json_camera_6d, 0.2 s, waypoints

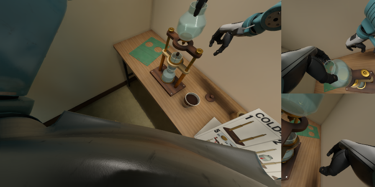R 360 -222 462, 0 44 90, -4 -90 44, 28, tips 15 17 124, 15 77 125, 6 43 74. L 199 -294 314, -1 44 90, -48 79 -39, 49, tips 15 -12 125, 21 -75 125, 3 -76 125. Base. Camera 1350, 0 -44 -90
{"right": {"position": [0.360, -0.222, 0.462], "rotation": [-0.999, 0.035, -0.018, -0.039, -0.899, 0.435], "gripper": 0.028, "thumb": [0.015, 0.017, 0.124], "index": [0.015, 0.077, 0.125], "middle": [0.006, 0.043, 0.074]}, "left": {"position": [0.199, -0.294, 0.314], "rotation": [0.879, 0.431, -0.204, -0.477, 0.788, -0.388], "gripper": 0.049, "thumb": [0.015, -0.012, 0.125], "index": [0.021, -0.075, 0.125], "middle": [0.003, -0.076, 0.125]}, "base": [0.000, 0.000, 0.000]}

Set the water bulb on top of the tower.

{"right": {"position": [0.360, -0.222, 0.461], "rotation": [-0.999, 0.034, -0.018, -0.038, -0.899, 0.436], "gripper": 0.028, "thumb": [0.015, 0.017, 0.124], "index": [0.015, 0.077, 0.125], "middle": [0.006, 0.043, 0.075]}, "left": {"position": [0.199, -0.294, 0.314], "rotation": [0.879, 0.433, -0.201, -0.477, 0.788, -0.390], "gripper": 0.034, "thumb": [0.016, -0.032, 0.122], "index": [0.021, -0.064, 0.122], "middle": [0.004, -0.068, 0.123]}, "base": [0.000, 0.000, 0.000]}
